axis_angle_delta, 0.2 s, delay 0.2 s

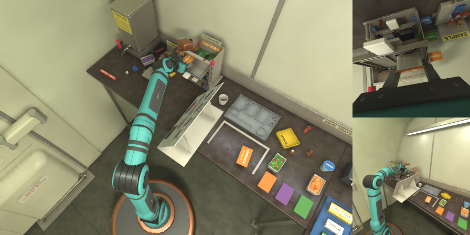R 840 143 1092, 82 -16 -55, 20 98 0, 56. Base. Camera 76 -260 2041, 39 27 -88, 46 -88 -6

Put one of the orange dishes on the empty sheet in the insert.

position: 1.0 -0.3 -0.7; rotation: -0.21 -0.98 -0.01 4.8; gripper: 5.3
